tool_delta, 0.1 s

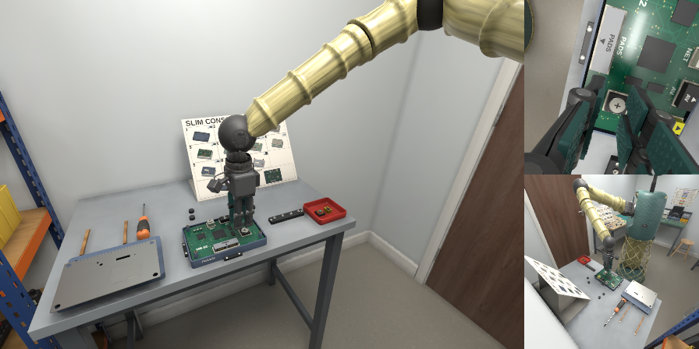R -53 389 523, 0 100 0, -44 0 90, 22. Base. Camera 472, 0 44 90, 100 -1 0

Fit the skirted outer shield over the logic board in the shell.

R545475490500500500500 B500500500
